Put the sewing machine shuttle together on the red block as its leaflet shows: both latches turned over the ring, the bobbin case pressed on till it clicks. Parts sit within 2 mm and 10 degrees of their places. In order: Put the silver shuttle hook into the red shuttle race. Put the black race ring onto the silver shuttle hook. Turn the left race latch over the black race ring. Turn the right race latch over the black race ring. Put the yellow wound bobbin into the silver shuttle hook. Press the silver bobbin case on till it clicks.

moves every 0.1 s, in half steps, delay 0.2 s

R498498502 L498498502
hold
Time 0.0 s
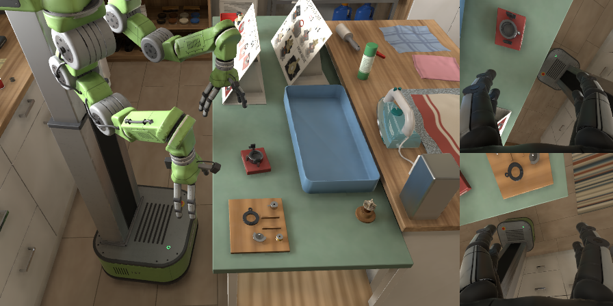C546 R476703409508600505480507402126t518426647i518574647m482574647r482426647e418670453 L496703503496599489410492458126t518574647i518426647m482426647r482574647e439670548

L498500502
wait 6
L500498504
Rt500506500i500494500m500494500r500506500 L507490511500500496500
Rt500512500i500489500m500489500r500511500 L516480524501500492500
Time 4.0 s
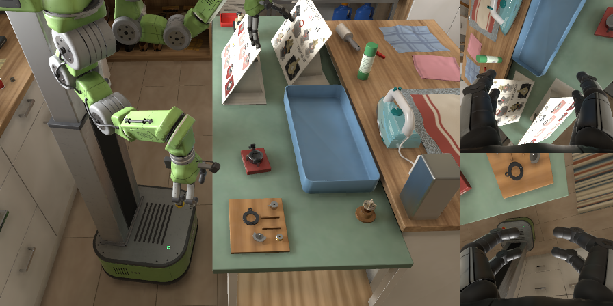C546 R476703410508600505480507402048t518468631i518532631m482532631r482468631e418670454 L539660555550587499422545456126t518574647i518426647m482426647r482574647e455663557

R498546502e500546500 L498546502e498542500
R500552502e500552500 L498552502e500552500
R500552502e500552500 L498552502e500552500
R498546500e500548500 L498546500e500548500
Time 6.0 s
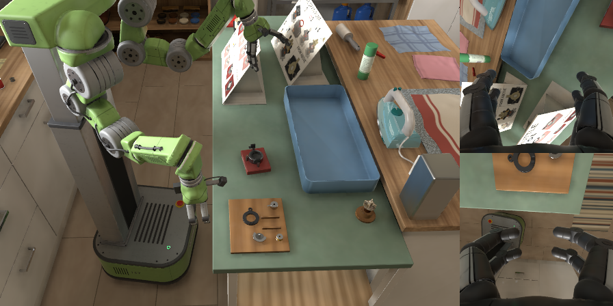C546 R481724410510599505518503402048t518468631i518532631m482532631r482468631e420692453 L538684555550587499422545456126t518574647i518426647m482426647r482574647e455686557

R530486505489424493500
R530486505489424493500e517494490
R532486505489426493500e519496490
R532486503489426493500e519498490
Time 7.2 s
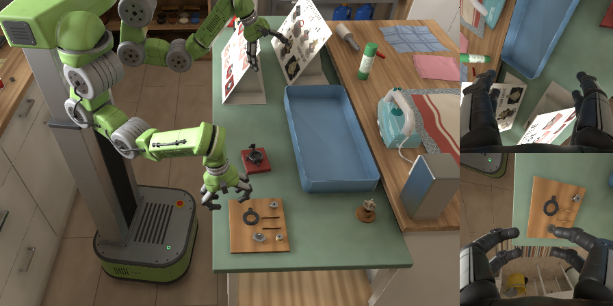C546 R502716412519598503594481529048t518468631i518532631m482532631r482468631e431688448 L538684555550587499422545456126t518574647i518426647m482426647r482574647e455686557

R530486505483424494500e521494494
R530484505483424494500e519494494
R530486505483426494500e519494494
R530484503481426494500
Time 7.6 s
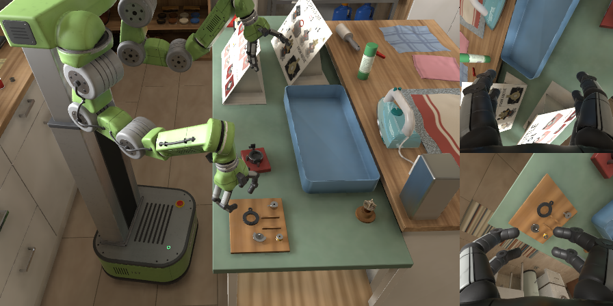C546 R509713413521598502564484575048t518468631i518532631m482532631r482468631e435686446 L538684555550587499422545456126t518574647i518426647m482426647r482574647e455686557

R530486505481428494500
R526488505485440494500e517498496
R520490502487452495500e515502496
R510494501492470497500e506500497
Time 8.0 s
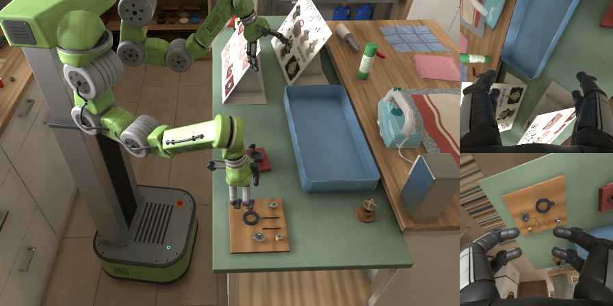C546 R516711414524597501516495599048t518468631i518532631m482532631r482468631e439684445 L538684555550587499422545456126t518574647i518426647m482426647r482574647e455686557

R504494502496486498500e502498498
R500496502498496498500
hold
R498498500500500500500
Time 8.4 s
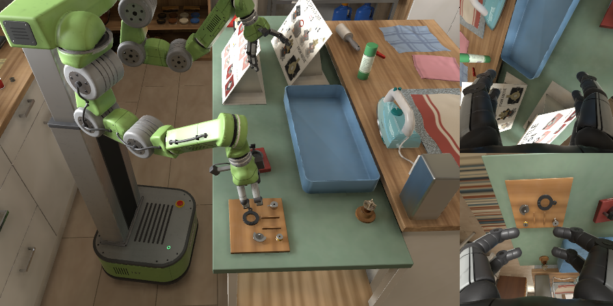C546 R518710414526597501497500600048t518468631i518532631m482532631r482468631e441684445 L538684555550587499422545456126t518574647i518426647m482426647r482574647e455686557

R498500500
hold
hold
hold
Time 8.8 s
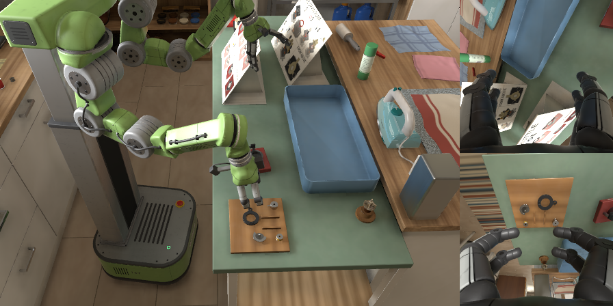C546 R518710414526597501497500600048t518468631i518532631m482532631r482468631e441684445 L538684555550587499422545456126t518574647i518426647m482426647r482574647e455686557

R500514496502508504500t500505500i500494500m500494500r500506500
R505534489503518508500t500510500i500489500m500489500r500511500
R514564479506532515500t500510500i500488500m500488500r500512500
R521588470508544519500t500504500i500495500m500495500r500505500
R524604464506554521500t500501500i500495500m500495500r500505500
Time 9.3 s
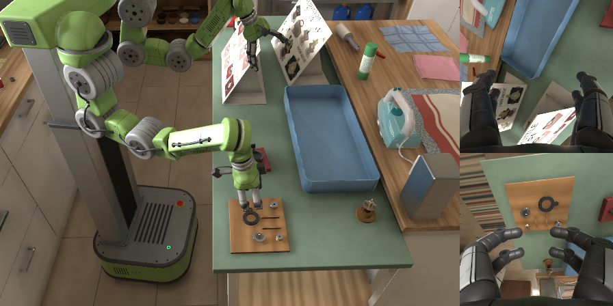C546 R519715412522598501506498600035t518475631i518526631m482526631r482474631e442685444 L538684555550586499422545456126t518574647i518426647m482426647r482574647e455686557

R524606464504556523500
R519590472502548518500t500502500
R512566479499536512500t500503500i500499500m500499500r500501500
R505540487499522508500t500502498i500495498m500495498r500505498
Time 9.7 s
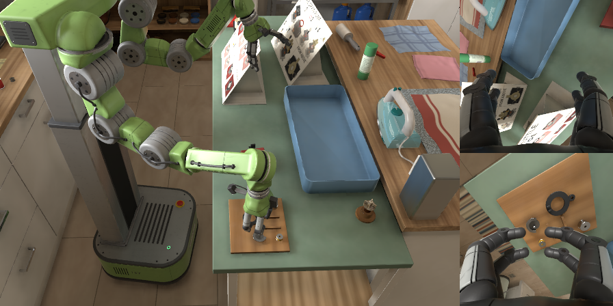C546 R524736405505600501543497590026t518478631i518520631m482520631r482480631e452690439 L539684555550587499422545456126t518574647i518426647m482426647r482574647e455686557

R503518494500512504500t500501500i500500501m500500501r500500501
R500504498t500501500i500501500m500501500r500499500
Ri500502501m500502501r500498501
hold
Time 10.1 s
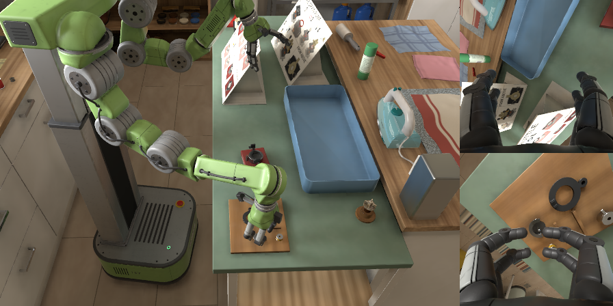C546 R525744402499600501556500583021t518480630i518517630m482517630r482483630e457691436 L538684555550586499422545456126t518574647i518426647m482426647r482574647e455686557

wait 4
R496512504498488500500
R493526505498478500500
R493534507500478500500
R495530506500484498500
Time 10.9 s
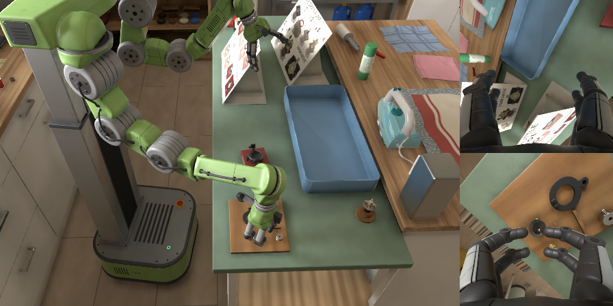C546 R525745402500600500553500585022t518481631i518519631m482519631r482481631e457691437 L538684555550587499422545456126t518574647i518426647m482426647r482574647e455686557

R496522504500490498500
R498512502
R498506500
hold
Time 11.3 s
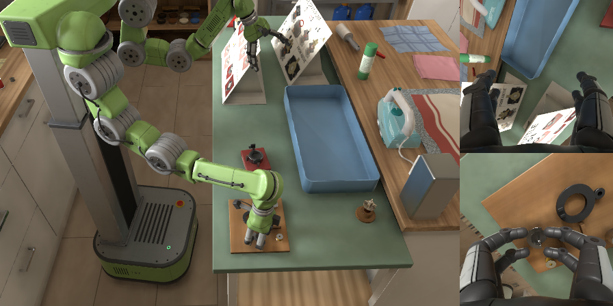C546 R525752403500600500542500591022t518481631i518519631m482519631r482481631e455694438 L538684555550587499422545456126t518574647i518426647m482426647r482574647e455686557

hold
Rt500504500i500497500m500497500r500503500
Rt500506500i500495500m500495500r500505500
Ri500495500m500495500r500505500
Rt500504500i500495500m500495500r500505500
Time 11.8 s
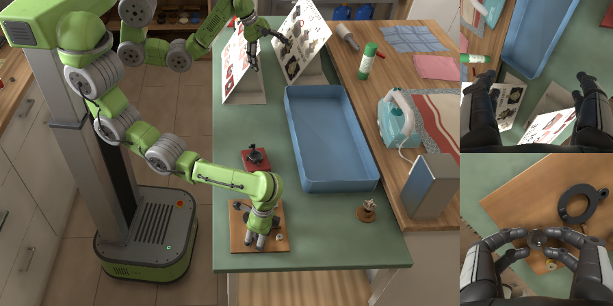C546 R525753403500600500542500591021t518481631i518518631m482518631r482482631e455695438 L538684555550587499422545456126t518574647i518426647m482426647r482574647e455686557

Rt500499499i500499499m500499499
Rt500501498i500496498m500496498r500503498
Rt500503497i500493496m500493496r500506496
Ri500494497m500494497
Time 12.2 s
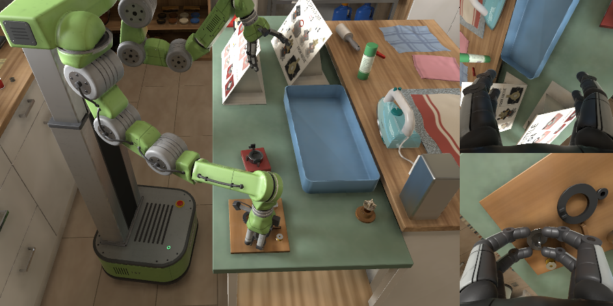C546 R525752403500600500542500591015t518484631i518516631m482515631r482486631e455695438 L538684555550587499422545456126t518574647i518426647m482426647r482574647e455686557

hold
Rm500495498
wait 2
R498482502
R498464502
R497440506498496498500
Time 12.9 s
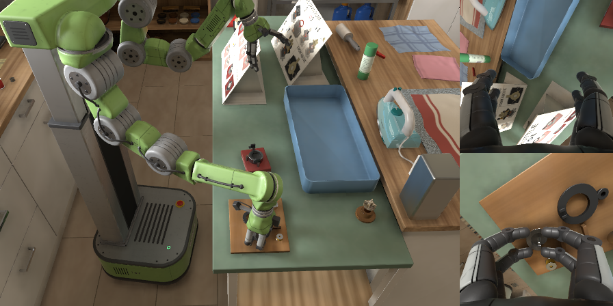C546 R525752403500600500542500591015t519484631i518515631m482515630r482486631e455695438 L538684555550587499422545456126t518574647i518426647m482426647r482574647e455686557

R498428518499488494500
R497442544494468485500
R497468568488448477500t500504498i500493496m500494497r500507496
R497484584485438474500t500505497i500492495m500493496
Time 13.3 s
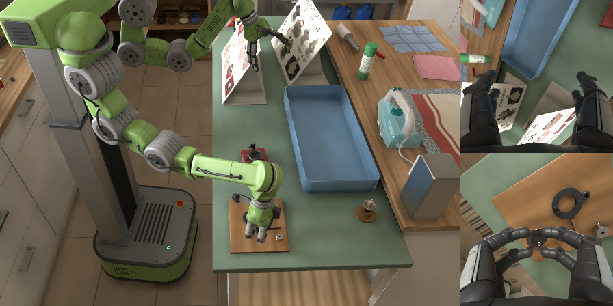C546 R525742405503600499538500592015t519484631i518515631m482515630r482486631e454692439 L538684555550587499422545456126t518574647i518426647m482426647r482574647e455686557

R496490588483436474500i500491495r500508495 L498498502
R498494590482434480500e439522544
R498496590482432484500i500492496m500493497
R500496591481430490500
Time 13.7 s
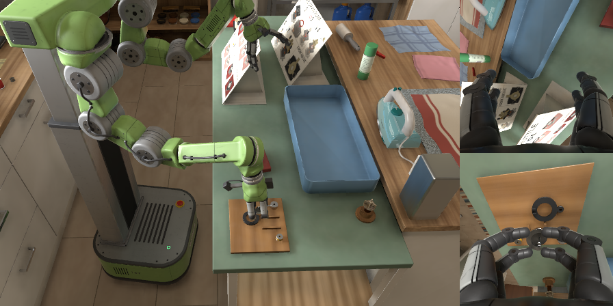C546 R525737420522597493498507600015t519484631i518515630m482514630r482486631e442698449 L538684555550587499422545456126t518574647i518426647m482426647r482574647e455686557

R500498593483430494500
R500496595484430500500
R500496593485432504500
R500500593485432508500
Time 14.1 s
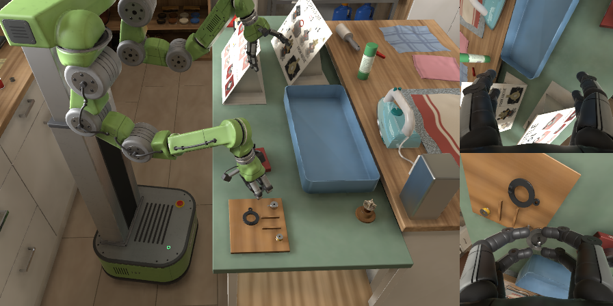C546 R526736440533594494452522585015t519484631i518515631m482514630r482486630e433701456 L538684555550587499422545456126t518574647i518426647m482426647r482574647e455686557

R502500593485430512500
R502502591486432517500t500504498i500494497m500496498r500505497
R502504589487432523500i500493497m500495498r500506496
R505506585489434527500
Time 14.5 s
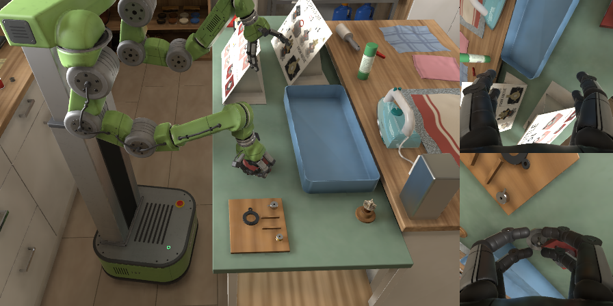C546 R526736459529596498416526547015t519484631i518515631m482514630r482486630e434698460 L538684555550587499422545456126t518574647i518426647m482426647r482574647e455686557

R503506581491438529500r500507496
R503504567495448526500t500505497i500492496m500493497
R501502550498460520500i500491495r500508496
R499500532501476512500
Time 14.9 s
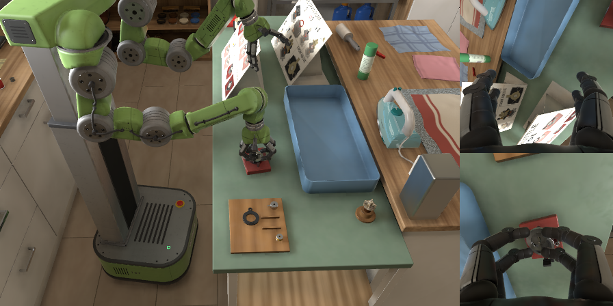C546 R527738478511599500401511501015t519484631i518515631m482514630r482486630e446691465 L538684555550587499422545456126t518574647i518426647m482426647r482574647e455686557

R498500516501488506500i500493496m500494497r500506496
Rt499504498i500494497m500496498r500505497
hold
Rt500503498
